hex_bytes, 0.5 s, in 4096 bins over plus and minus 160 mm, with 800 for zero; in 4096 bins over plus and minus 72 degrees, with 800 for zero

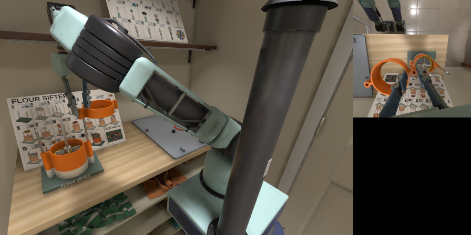R -328 224 548, 0 100 0, -58 0 -81, 30. Base. Camera 499, 2 40 92, 100 -6 0

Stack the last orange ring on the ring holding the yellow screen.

62ED0E75380A7F6965FFC800800800
